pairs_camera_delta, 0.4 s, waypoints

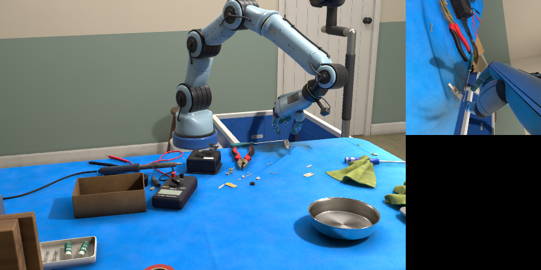R 285 -17 1538, 8 64 76, -99 0 11, 17, tips 18 31 148, 18 80 150, 7 52 88, -12 48 79, -26 46 71. Camera 497, -3 -96 -29

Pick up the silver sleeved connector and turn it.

position x=+4 y=+32 z=-5 rotation rx=+12.6 ry=+0.0 rz=-1.4 thumb thumb_x=+0 thumb_y=+0 thumb_z=+0 index index_x=+0 index_y=+0 index_z=+0 middle middle_x=+0 middle_y=+0 middle_z=+1 ring ring_x=+0 ring_y=+0 ring_z=+1 little little_x=+0 little_y=+0 little_z=+0
